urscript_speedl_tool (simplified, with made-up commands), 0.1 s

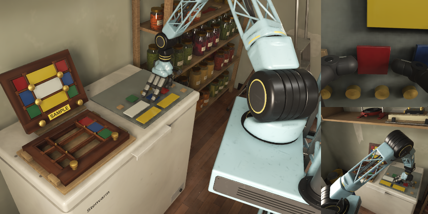R 41 776 1227, -2 100 -2, -61 -3 -79, 47, tips 0 -36 158, 30 122 160, 0 34 161, -30 123 159. Base. Camera 1649, 2 58 81, 100 -4 0

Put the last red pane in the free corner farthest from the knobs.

speedl(in_tool([0.000, 0.000, 0.000, 0.00, 0.00, 0.00]), a=5)
rq_move(182)
set_thumb([0.000, 0.023, -0.001])
set_index([0.000, -0.012, 0.012])
set_middle([0.000, -0.036, 0.001])
set_ring([0.000, -0.015, 0.014])
set_base([0.000, 0.000, 0.00])
